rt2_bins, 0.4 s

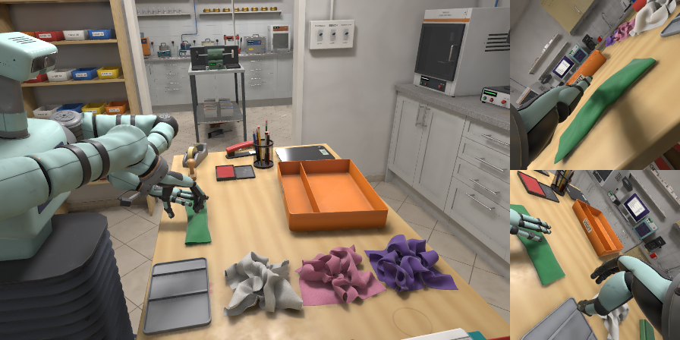R 468 -192 1052, 0 0 -100, 94 34 0, 44, tips 13 11 104, 18 68 106, 3 68 105. L 433 -1 928, 29 1 -96, -96 -1 -29, 25, tips 48 -87 63, 22 -120 82, 3 -128 86. Base. Camera 555 -868 1448, 11 90 -41, 99 -13 -3

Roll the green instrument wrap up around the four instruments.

0 128 128 128 128 128 128 114 128 128 128 128 128 128 128 128 128 118 127 112 128 104 134 179 128 128 128 128 128 128 128 128 128 128 128 128
